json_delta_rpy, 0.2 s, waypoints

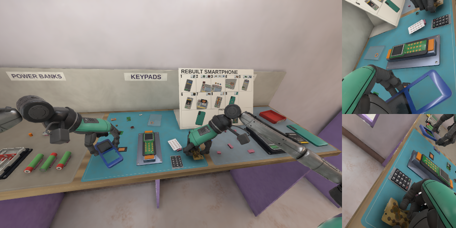R 443 -251 2, 1 1 -100, 17 99 1, 16, tips 17 24 106, 17 67 107, 6 44 73, -10 41 64, -21 39 58. L 523 73 57, 0 0 -100, -44 90 0, 47, tips 15 -14 124, 24 -76 126, 6 -76 125, -10 -43 56, -22 -42 51. Base. Camera 169 -30 414, 78 -29 -55, -32 -95 6

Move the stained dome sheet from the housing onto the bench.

{"right": {"position": {"x": 0.0, "y": -0.3, "z": -5.2}, "rotation": {"roll": -0.1, "pitch": 0.0, "yaw": 0.0}, "grip": 0.15, "thumb": {"thumb_x": 0.0, "thumb_y": 0.2, "thumb_z": -0.2}, "index": {"index_x": -0.1, "index_y": -1.2, "index_z": -0.9}, "middle": {"middle_x": 0.0, "middle_y": 0.2, "middle_z": -1.6}, "ring": {"ring_x": -0.1, "ring_y": 0.1, "ring_z": -0.3}, "little": {"little_x": 0.4, "little_y": -0.1, "little_z": 0.0}}, "left": {"position": {"x": -0.3, "y": -0.7, "z": 0.1}, "rotation": {"roll": 0.1, "pitch": -0.1, "yaw": -0.6}, "grip": 0.32, "thumb": {"thumb_x": 0.9, "thumb_y": -20.6, "thumb_z": -4.0}, "index": {"index_x": -1.7, "index_y": 9.7, "index_z": -1.9}, "middle": {"middle_x": 0.5, "middle_y": 8.7, "middle_z": -1.7}, "ring": {"ring_x": -0.1, "ring_y": -0.3, "ring_z": -0.1}, "little": {"little_x": 0.3, "little_y": 0.0, "little_z": -0.1}}, "base": {"forward": 0.6, "left": -0.2, "turn_left": 0.0}}
